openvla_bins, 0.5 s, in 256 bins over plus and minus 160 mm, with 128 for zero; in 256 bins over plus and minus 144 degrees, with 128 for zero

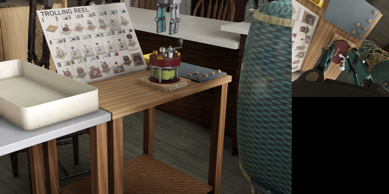R 80 -255 1568, -1 94 33, 83 20 -52, 40. Camera 473, 1 -95 -33

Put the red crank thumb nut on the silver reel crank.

111 114 231 128 108 121 91
